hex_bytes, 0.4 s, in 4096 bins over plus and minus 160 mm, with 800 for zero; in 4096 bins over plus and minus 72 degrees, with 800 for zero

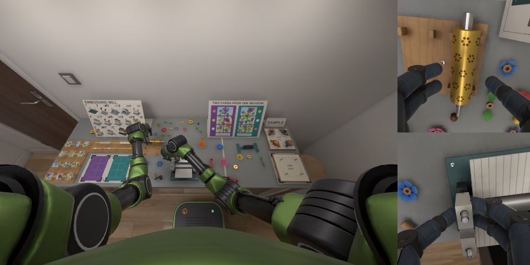R -168 827 315, 4 100 -2, 100 -4 -3, 13, tips 0 -14 145, 12 15 146, -12 16 146. L -364 862 498, 0 100 0, 1 0 100, 52, tips 0 35 145, 12 -34 147, -12 -34 146. Base. Head 0 57. Camera 938, 0 84 54, 100 0 0

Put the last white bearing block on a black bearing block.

7FF7F88D1800800800FF0800800800800800800800800800800800800800800800971800800800800800800800800800800800800800800
